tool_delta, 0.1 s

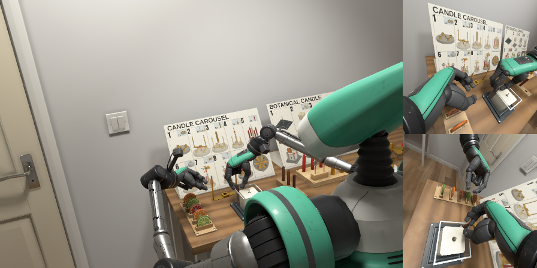R 77 609 1059, -6 100 -6, -99 -5 11, 14, tips 15 33 124, 24 64 126, 6 60 125, -10 42 60, -22 40 55. L -46 583 1032, 76 64 11, 14 0 -99, 16, tips 15 -31 124, 24 -62 125, 6 -62 125, -10 -40 66, -21 -39 60. Base. Camera 1561, -3 35 93, 100 9 0

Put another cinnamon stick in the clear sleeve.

R500500500500500500506t500497500i500502500m500505500r499501502l501498502 L500500500500500500501t500500500i500500500m500500500r500500500l500500500 B500500500
